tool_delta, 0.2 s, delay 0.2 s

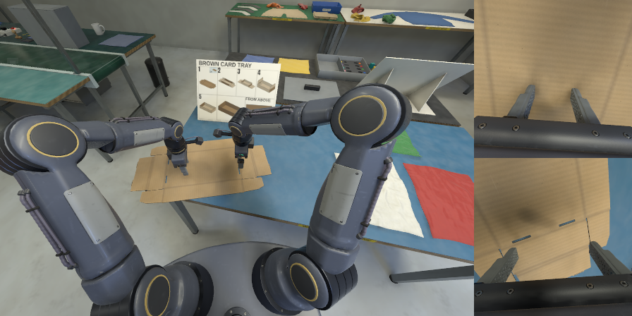R 18 552 463, 1 96 27, 4 -27 96, 110. L -226 610 432, 0 100 0, 16 0 -99, 55. Base. Camera 625, 0 78 62, 100 0 0

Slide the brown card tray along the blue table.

R500500500 L474515505500500496501
